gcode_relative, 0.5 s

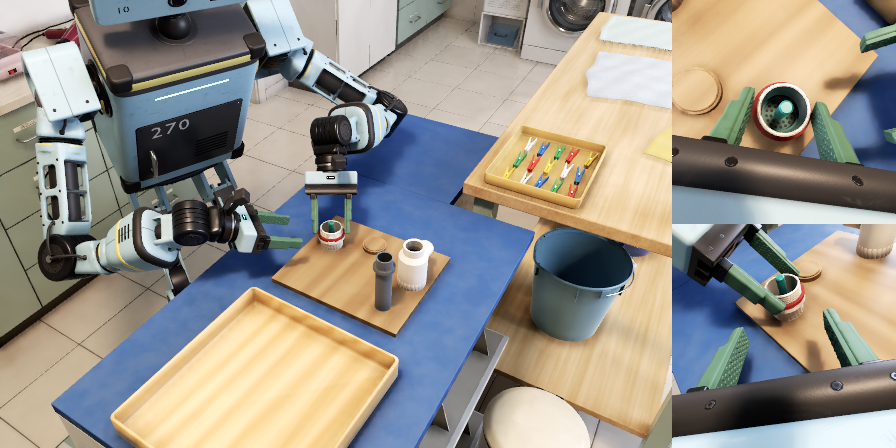R 484 46 78, 19 90 -38, 98 -21 1, 75. L 504 137 58, 53 -37 -77, -58 -81 -1, 57. Base. Camera 1324 -374 829, -66 42 -62, 55 83 -2

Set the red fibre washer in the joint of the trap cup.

T2 G91 G1 X0.0 Y-0.2 Z1.3 A0.0 B0.0 C0.0 S72.2
